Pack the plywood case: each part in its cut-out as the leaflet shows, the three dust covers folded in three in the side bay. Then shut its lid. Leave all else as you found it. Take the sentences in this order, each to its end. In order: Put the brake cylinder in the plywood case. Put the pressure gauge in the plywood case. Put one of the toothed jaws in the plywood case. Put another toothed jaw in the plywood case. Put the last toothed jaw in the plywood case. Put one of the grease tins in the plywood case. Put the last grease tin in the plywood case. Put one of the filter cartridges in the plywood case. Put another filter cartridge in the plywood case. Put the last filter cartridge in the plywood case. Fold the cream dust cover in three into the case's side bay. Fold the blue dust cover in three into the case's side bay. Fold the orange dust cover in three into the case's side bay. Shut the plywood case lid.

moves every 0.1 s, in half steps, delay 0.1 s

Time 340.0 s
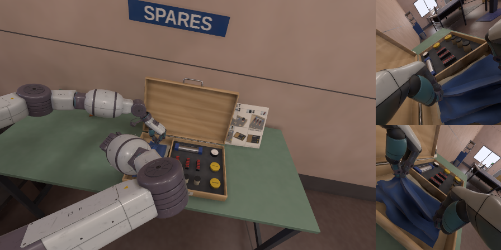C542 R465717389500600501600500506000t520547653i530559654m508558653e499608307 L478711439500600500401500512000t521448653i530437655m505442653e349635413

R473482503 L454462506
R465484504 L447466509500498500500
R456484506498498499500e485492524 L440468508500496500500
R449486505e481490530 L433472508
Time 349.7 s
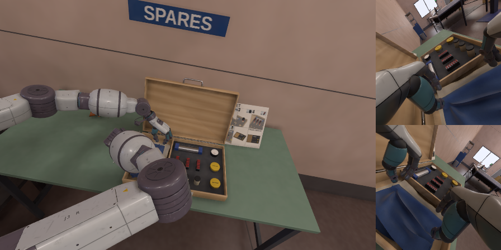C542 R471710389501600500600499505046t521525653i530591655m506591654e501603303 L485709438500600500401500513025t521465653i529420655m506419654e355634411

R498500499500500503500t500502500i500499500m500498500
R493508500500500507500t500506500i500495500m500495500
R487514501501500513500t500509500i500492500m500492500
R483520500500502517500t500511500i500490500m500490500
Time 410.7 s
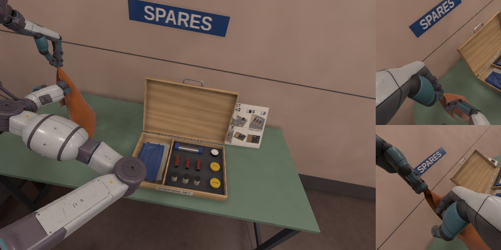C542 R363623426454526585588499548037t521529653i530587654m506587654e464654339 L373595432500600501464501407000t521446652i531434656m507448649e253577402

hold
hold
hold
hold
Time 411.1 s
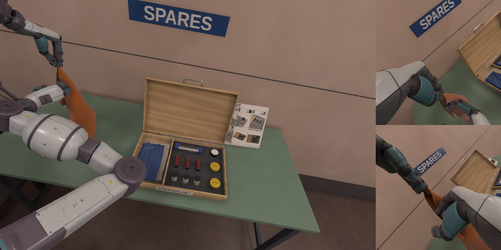C542 R363623426454526585588499548037t521529653i530587654m506587654e464654339 L373595432500600501464501407000t521446652i531434656m507448649e253577402

R499514502500502500500t500502500m500499500
R498530503500504500500t500504500i500496500m500496500e493514500
R496538505499506502500t500505499i500499500m500499500e490518500
R495538504499506502500t501512497i500494499m500497499e487518501
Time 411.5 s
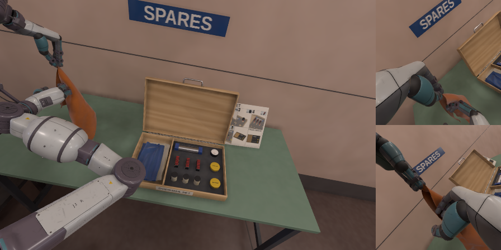C542 R363628426456526586589500545031t522532653i530585654m506584654e463656339 L373595432500600501464500407000t521446652i531434656m507448649e253577402

R495538504500506500500t500501500i500499500m500499500e487520501
R495538504500506500500t500502500i500498500m500498500e487520501
R495536504500506500500t500506499i500495499m500496499e487520501
R495536504500506500500t500499500i500501500m500499500e487518501
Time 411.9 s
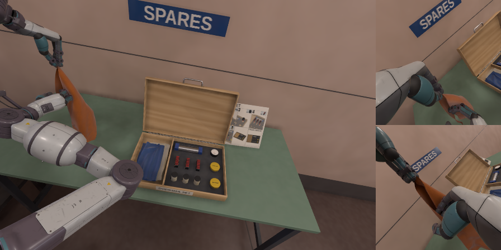C542 R362635427460526588591500542026t522536653i530583654m506583654e461660339 L372595432500600501464500407000t521446652i531434656m507448649e253577402

R495538504500506500500t499495501i500502501m500501501
R496536505500506500500i500503501m500502501e477542494
R496538505500506500500t500496501e469558488
R496536502500506500500
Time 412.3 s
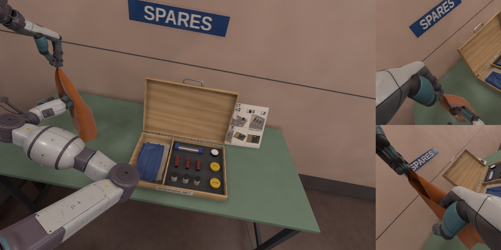C542 R361644428464526590593500537029t521534653i530583655m506583655e456669338 L372595432500600501464500407000t521446652i531434656m507448649e253577402

R497522500
R499508502500502500500
hold
R500500500
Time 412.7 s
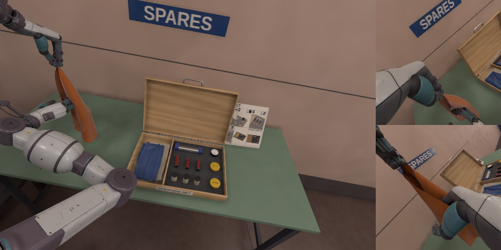C542 R361647428466526590593500536029t521533653i530583655m506583655e454672337 L372595432500600501464501407000t521446652i531434656m507448649e253577402

hold
hold
hold
hold
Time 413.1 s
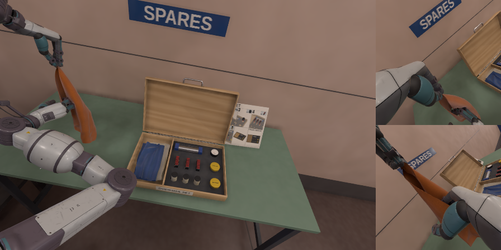C542 R361647428466526590593500536029t521533653i530583655m506583655e454672337 L372595432500600501464501407000t521446652i531434656m507448649e253577402

hold
hold
hold
hold
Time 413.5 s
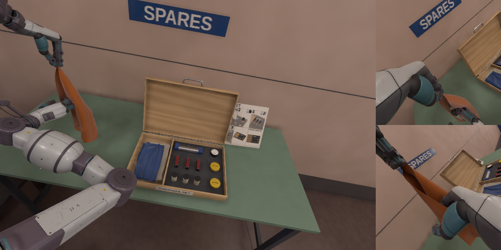C542 R361647428466526590593500536029t521533653i530583655m506583655e454672337 L372595432500600501464500407000t521446652i531434656m507448649e253577402

hold
hold
hold
hold
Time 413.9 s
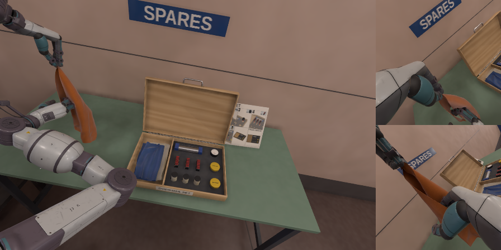C542 R361647428466526590593500536029t521533653i530583655m506583655e454672337 L372595432500600501464500407000t521446652i531434656m507448649e253577402

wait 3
R504500498
R509498494
R510498493
R510500493
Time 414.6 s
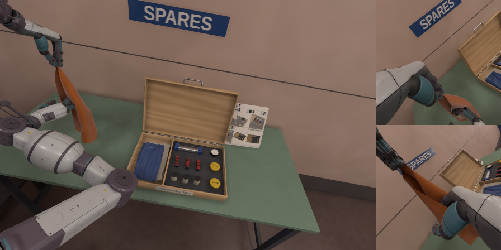C542 R362647427466526590593500536029t521533653i530583655m506583655e455672336 L372595432500600501464501407000t521446652i531434656m507448649e253577402

hold
hold
hold
hold
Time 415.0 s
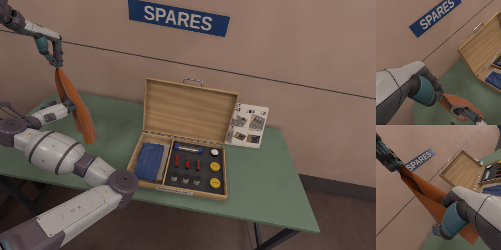C542 R363647427466526590593500536029t521533653i530583655m506583655e456672336 L373595432500600501464501407000t521446652i531434656m507448649e253577402

hold
hold
hold
hold
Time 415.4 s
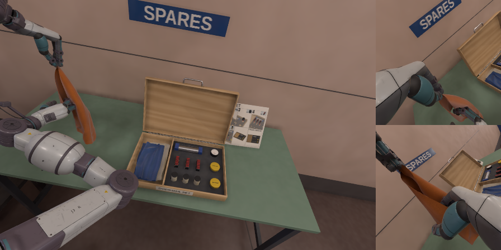C542 R363647427466526590593500536029t521533653i530583655m506583655e456672336 L373595432500600501464501407000t521446652i531434656m507448649e253577402

hold
hold
hold
hold
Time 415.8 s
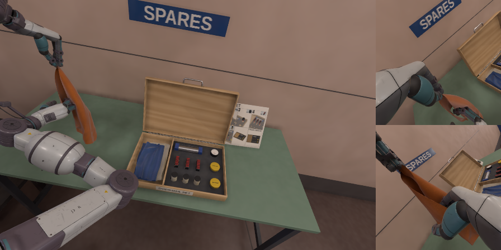C542 R363647427466526590593500536029t521533653i530583655m506583655e456672336 L372595432500600501464500407000t521446652i531434656m507448649e253577402

Rt500503500i500499500m500498500
Rt500506500i500495500m500495500
Rm500495500
Rt500505500i500495500m500495500
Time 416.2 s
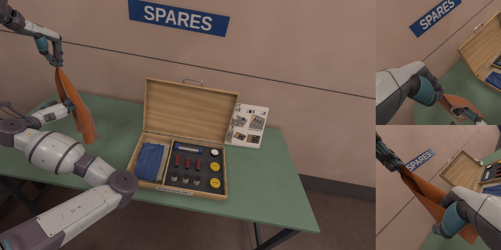C542 R363647427466526590593500536021t522538653i530579655m506579655e456672336 L373595432500600501464500407000t521446652i531434656m507448649e253577402

Rt500505500i500495500m500495500
Ri500495500m500495500
Rt500505500i500495500m500494500
Rt500505500i500495500m500494500
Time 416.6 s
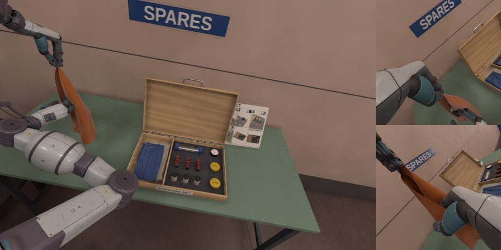C542 R363647427466526590593500536011t522542653i530574655m506574655e456672336 L373595432500600501464500407000t521446652i531434656m507448649e253577402

Rt500505500i500495500m500494500
Rt500505500i500495500m500494500
Rt500505500i500494500m500494500
Rt500505500i500494500m500494500
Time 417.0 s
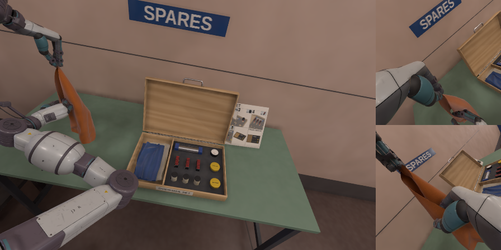C542 R363647427466526590593500536000t522548654i530568655m506566655e456672336 L372595432500600501464500407000t521446652i531434656m507448649e253577402

Rt500505500i500494500m500495500
Rt500509498i500493498m500497499
Rt502524491i499483493m501492496
Rt504539482i498474488m501488493
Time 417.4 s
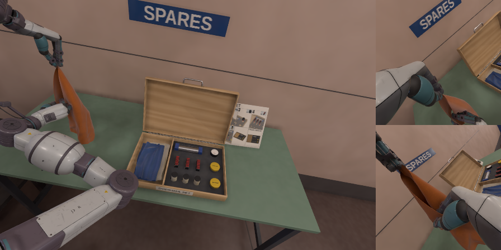C542 R363647427466526590593500536000t521548655i530565655m506561655e456672336 L372595432500600501464500407000t521446652i531434656m507448649e253577402

Rt506544479i498472487m501487493
hold
hold
hold
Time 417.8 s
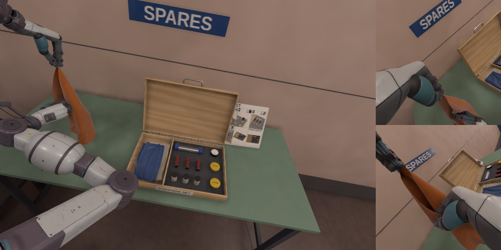C542 R363647427466526590593500536000t520550654i531564655m508560654e456672336 L372595432500600501464500407000t521446652i531434656m507448649e253577402

hold
hold
hold
hold
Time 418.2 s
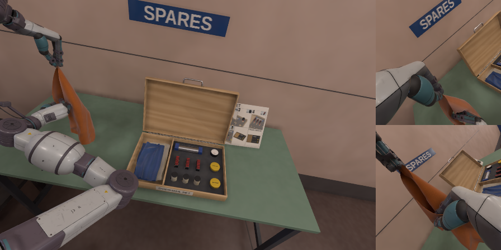C542 R363647427466526590593500536000t521550654i531564655m508560654e456672336 L372595432500600501464500407000t521446652i531434656m507448649e253577402

hold
hold
hold
hold
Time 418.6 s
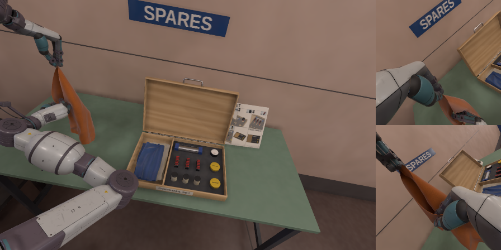C542 R363647427466526590593500536000t521550654i531564655m508560654e456672336 L372595432500600501464500407000t521446652i531434656m507448649e253577402

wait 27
R501498498 L500500500500498500500
R502496494497500500500 L503498502497488500500
R504492491494500498500 L506494505494476501500
R507490487492500497500 L509492504493472503500
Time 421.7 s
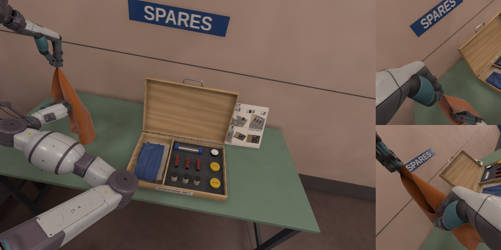C542 R363646426466527590593501536000t521550654i531564655m508560654e456672336 L373595432500600499469499405000t521446652i531434656m507448649e256575403

R508490486492500497500 L511494505493470503500
R508490486492500497500e506484505 L511496505493470503500
R508488486492500497500 L510496507493472503500
R511488485491500496500 L509494509494472501500e532474501
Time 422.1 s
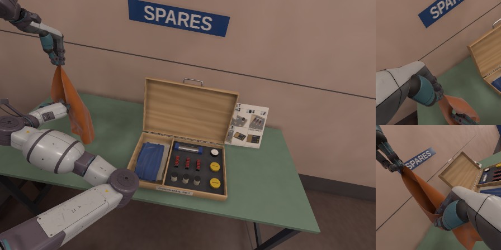C542 R365644423466533588593500536000t521550654i531564655m508560654e458669336 L375594433499600493491493401000t521446652i531433656m507448649e263571404

R511490485489500495500 L509496509493472500500
R512488484491502496500 L510494507493472500500
R512490484490500497500 L510498507492474501500
R513488485488500496500 L510498507493474500500
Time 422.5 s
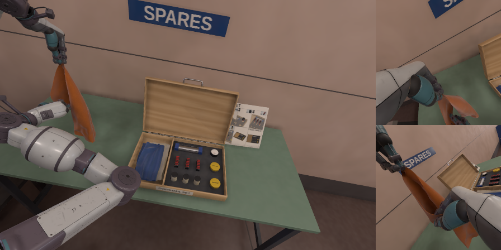C542 R367642420468539586594500535000t521550654i531564655m508560654e458667337 L376593434502599489508489401000t521446652i531433656m507448649e268568405

R515488486488500496500 L510498510493474500500
R513488485489500495500e505480506 L510498510493476500500
R513488485487500493500e507478507 L510500507491478499500
R513488485486500495500e505478506 L511500508492478497500
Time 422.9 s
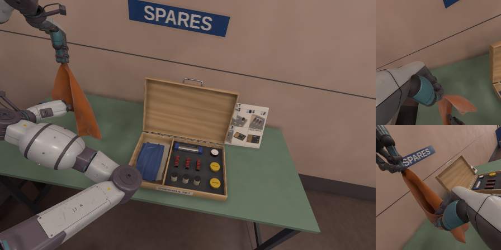C542 R370640416469548582594500535000t521550654i531564655m508560654e460664338 L379592436505598483528482406000t521446652i531433656m507448649e275566406

R514488488486500495500e508474506 L511500508492478497500
R514488488486500495500e527432510 L513500509492478497500
R515488486486502495500e543390512 L514502508492478497500
R519486487486502495500e543382506 L516502509492480497500
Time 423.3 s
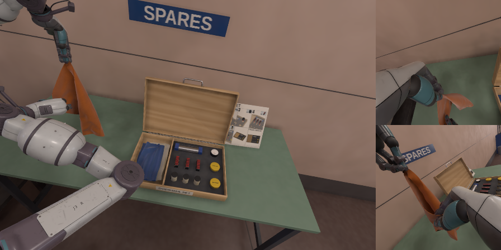C542 R373638414470555578593500536000t521550654i531564655m508560654e463657339 L381592437511597479541476412000t522446652i531433656m507448649e278565407

R521486485484502495500e533400502 L514504508492480497500
R519486484481500496500e526412499 L516506509492480497500
R519484484481500496500e522416496 L516504509492480494500
R521482485481502496500e519422494 L517506510492480494500
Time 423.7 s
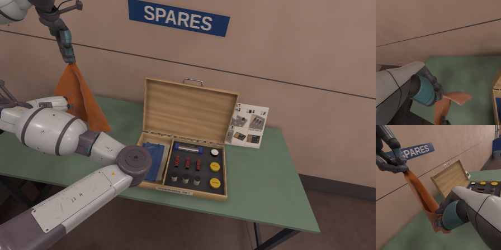C542 R377636410473565571594501534000t521550654i531564655m508560654e472631339 L385593439517595475554469422000t521446652i531433656m507448649e284565408

R521480485481502496500e516430492 L517506510492482494500
R521480485480502498500e514434491 L519506508495482494500
R522482484480502498500e517436487 L519510508493482493500
R524480483480502498500m499488493e512438487 L520510510493482493500
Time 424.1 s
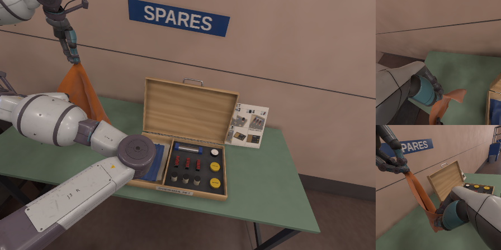C542 R382633406476575562595503532000t521550654i531564655m508560654e475617337 L389595441526593473562462431000t522446652i531433656m507448649e287566409

R525478486480502498500e515440483 L520510510493482493500e512490497
R525480486477502498500e512444484 L521512508493482493500e509480491
R526478484477502498500e511446481 L520510507493482493500e509486494
R528476485477502498500e511448481 L520512507493484493500
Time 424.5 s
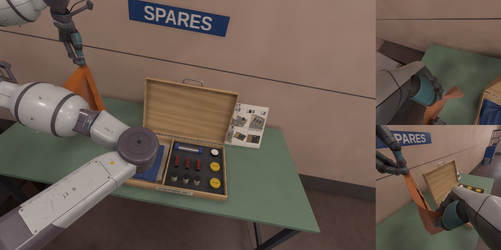C542 R387629403478582552595506530000t521550654i531564655m508560654e477608335 L394597443533590472568456441000t521446652i531433656m507448649e289564408

R528476488477502498500e508448481 L521516508494484491500
R528476488476502500500e511448478 L524518508494484491500
R530476489476502500500e508450479 L524518508494484491500
R531474491476502500500e505450479 L525518506494484491500
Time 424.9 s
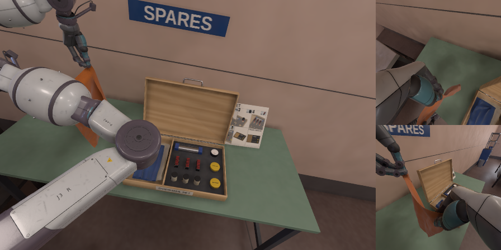C542 R393625400480590538596510528000t521550654i531564655m508560654e480597330 L399600444542586472571449451000t521446652i531433656m507448649e291565409

R530474489474502498500e504448478 L525520503493486490500e505506504
R531470491476500500500e502444477 L525520503494486488500e505510506
R530474492474500501500e502448477 L525524503495486489500e507520510
R532472493473500500500e499448477 L528524503495488489500
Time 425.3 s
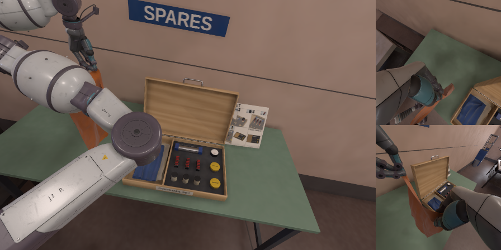C542 R400619397480596520596515524000t521550654i531564655m508560654e481584324 L405604445552581473572441463000t521446652i531433656m507448649e293569411

R532470496473500500500e492444480 L530522499495488489500
R534472497473500500500e492442477 L530526499495488489500
R531472498474500501500e491446479 L527524497495490489500
R520480497484500501500e493464485 L517514497496494492500
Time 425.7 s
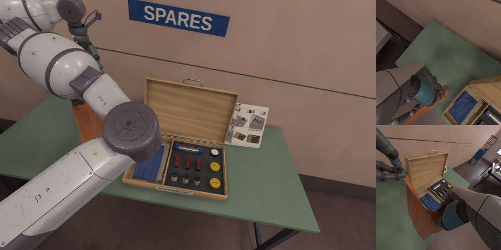C542 R406614395480598503596519521000t521550654i531564655m508560654e480575321 L411608446559577475571436470000t521446652i531433656m507448649e294571412

hold
hold
hold
L500500500
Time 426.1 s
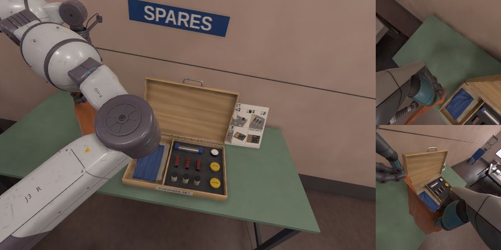C542 R409611395480598496596521520000t521550654i531564655m508560654e479570319 L413610445562574476569433473000t521446652i531433656m507448649e294573413

hold
hold
hold
hold
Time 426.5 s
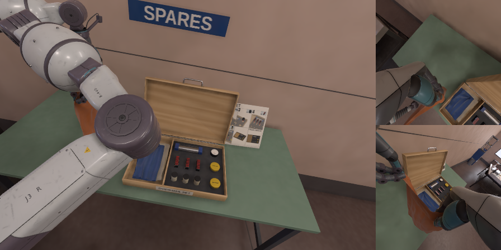C542 R409611395480598496596521520000t521550654i531564655m508560654e479570319 L414610445562574476569433473000t521446652i531433656m507448649e294573413

hold
hold
hold
hold
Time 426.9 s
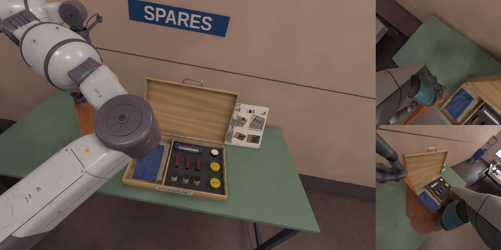C542 R409611395480598496596521520000t521550654i531564655m508560654e479570319 L413610445562574476569433473000t521446652i531433656m507448649e294573413

hold
hold
hold
hold
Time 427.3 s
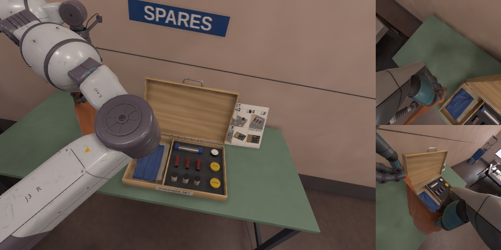C542 R409611395480598496596521520000t521550654i531564655m508560654e479570319 L413610445562574476569433473000t521446652i531433656m507448649e294573413

hold
hold
hold
hold
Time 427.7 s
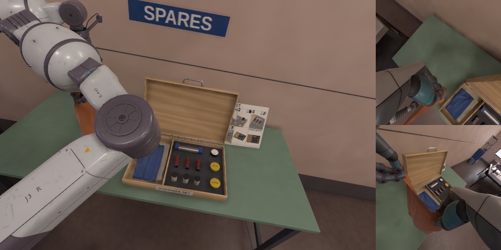C542 R409611395480598496596521520000t521550654i531564655m508560654e479570319 L413610445562574476569433473000t521446652i531433656m507448649e294573413

hold
hold
hold
hold
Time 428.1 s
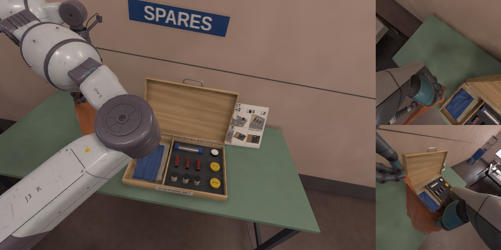C542 R409611395480598496596521520000t521550654i531564655m508560654e479570319 L413610445562574476569433473000t521446652i531433656m507448649e294573413

hold
hold
hold
hold
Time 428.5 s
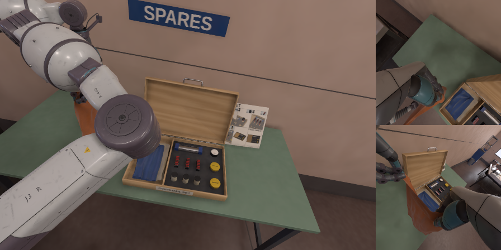C542 R409611395480598496596521520000t521550654i531564655m508560654e479570319 L413610445562574476569433473000t521446652i531433656m507448649e294573413

hold
hold
hold
hold
hold
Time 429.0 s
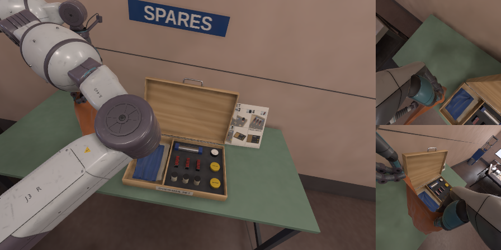C542 R409611395480598496596521520000t521550654i531564655m508560654e479570319 L413610445562574476569433473000t521446652i531433656m507448649e294573413

hold
hold
hold
R508500499500502500500e501490491 L510490500
R518500498e504480481 L520480497
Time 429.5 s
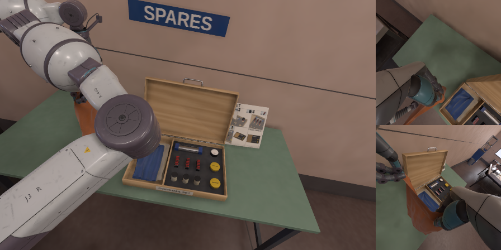C542 R409611395480598496596521520000t521550654i531564655m508560654e479570319 L413610445562574476569433473000t521446652i531433656m507448649e294573413

R525498496500502497500e505480479 L525474493
R527500493e505482479 L526476492
R525500493501502498500e506478475 L526476494
R525500496e505480476 L526478494
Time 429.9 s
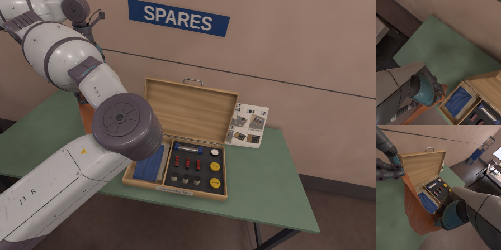C542 R414612394481598496596519518000t521550654i531564655m508560654e481565313 L419605444562574476569433473000t521446652i531433656m507448649e301570412

R527500497500502497500e505480476 L526480494
R527502497e506480475 L526484494
R528500495e504474471 L529484494
R531500495500502500500e502470467 L529488494
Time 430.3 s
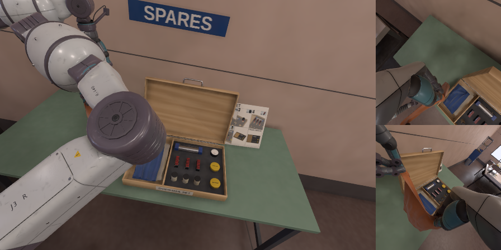C542 R419612393482598497597518517000t521550654i531564655m508559654e482561308 L424601443562574475569433473000t521446652i531433656m507448649e307567411

R532500496501502498500e505480472 L532492493
R532500496e511494478 L532494493
R532500496 L535496496
R535502496 L534502497
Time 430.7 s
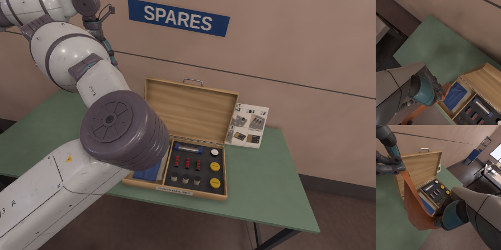C542 R426612393483598497597517516000t521550654i531564655m508559654e484559302 L431599442562574475569433473000t521446652i531433656m507448649e314566411

R535502496 L535502496
R536502494500502497500 L536500494
R536502494 L538500495
R536502494 L538500495501498498500
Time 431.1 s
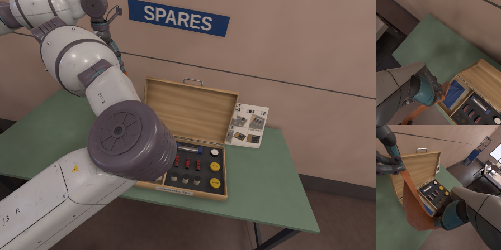C542 R433612392483599497597517516000t521550654i531564655m508559654e487560300 L437599441562574475569433473000t521446652i531433656m507448649e319566410

R539502494 L539500494
R541502495e515504476 L541500495
R541504495501500498500 L542502493
R544502494 L544504494e545496488
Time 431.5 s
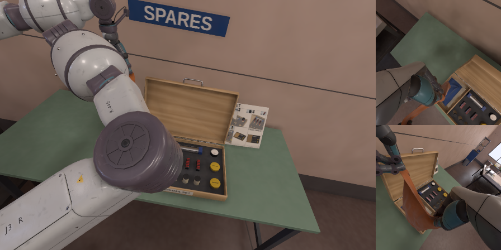C542 R441613391484599497597516515000t521550654i531564655m508559654e490562295 L446599440563574476569433473000t521446652i531433656m507448649e327567409

R544504494 L544504494e542496486
R544504494 L544504494
R546506494500502497500 L545504496
R546506494 L546506494
